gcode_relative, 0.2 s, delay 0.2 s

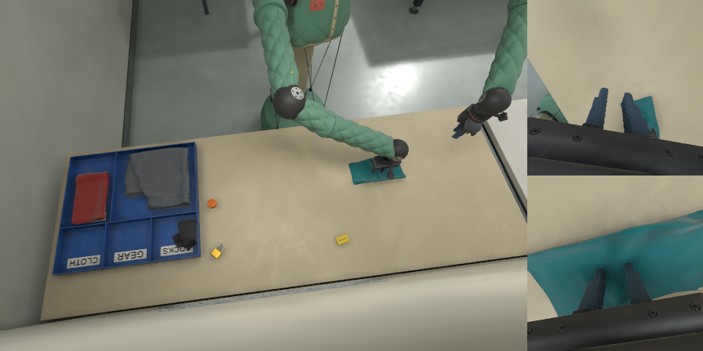R 839 41 14, 0 0 -100, -21 -98 0, 30. L 854 312 223, 0 0 -100, 74 -67 0, 22. Base. Camera 1153 -619 1237, -36 11 -93, 33 94 -2

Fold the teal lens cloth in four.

T1 G91 G1 X0.5 Y-0.5 Z5.0 A0.0 B0.0 C0.0 S37.8
